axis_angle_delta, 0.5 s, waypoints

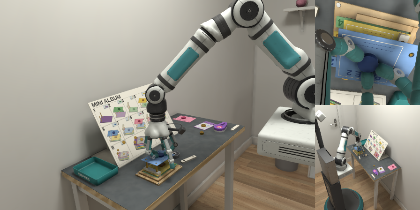R 503 306 864, -2 3 -100, 71 70 1, 23, tips 0 -21 133, 90 -29 145, 12 15 132, -11 14 132, -89 -29 145. Base. Camera -28 1002 1339, 58 -76 -29, -81 -58 -7

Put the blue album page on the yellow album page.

position: 0.0 0.0 -2.5; rotation: -0.98 0.00 -0.18 2.2; gripper: 0.8; thumb: 0.0 0.5 -0.3; index: 0.0 0.0 0.0; middle: -0.2 -0.5 -0.3; ring: 0.0 -0.2 -0.1; little: 0.0 0.0 0.0
